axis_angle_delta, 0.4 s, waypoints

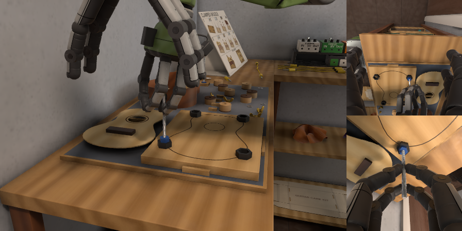R 517 222 116, 17 19 -97, -72 69 0, 0, tips 18 -8 147, 18 8 147, -18 6 145, -18 -6 145. L 476 395 221, 0 0 -100, 100 1 0, 126, tips 18 74 147, 18 -74 147, -18 -74 147, -18 74 147. Base. Camera 324 726 293, 28 -90 -34, -95 -30 0

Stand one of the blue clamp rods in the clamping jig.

right position: 0.0 0.0 -0.5; rotation: 0.47 -0.81 0.36 0.1; gripper: 0.0; thumb: 0.0 1.0 -0.5; index: 0.0 -1.5 -0.7; middle: 0.0 -1.1 -0.5; ring: 0.0 1.1 -0.5
left position: 0.0 -0.1 0.0
base: 0.0 0.0 0.0
